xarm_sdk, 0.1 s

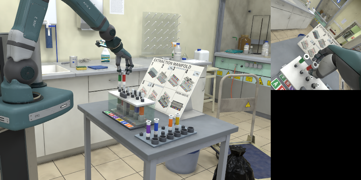R 206 499 226, -1 4 -100, 33 94 4, 29, tips 15 25 125, 24 69 126, 7 69 125. Base. Camera 827 -632 464, -43 87 -25, 89 45 3
arm.set_servo_cartesian([205.8, 498.8, 226.3, 177.9, -1.1, 160.6])
arm.set_gripper_position(259)
arm.move_thumb(14.7, 24.7, 124.5)
arm.move_index(23.6, 68.7, 125.5)
arm.move_middle(6.5, 69.2, 125.0)
base.move(0.0, 0.0, 0.0)

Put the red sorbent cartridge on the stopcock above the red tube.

arm.set_servo_cartesian([205.5, 497.2, 239.9, 178.1, -1.0, 160.9])
arm.set_gripper_position(257)
arm.move_thumb(14.7, 24.2, 124.5)
arm.move_index(23.6, 68.6, 125.5)
arm.move_middle(6.5, 69.1, 125.1)
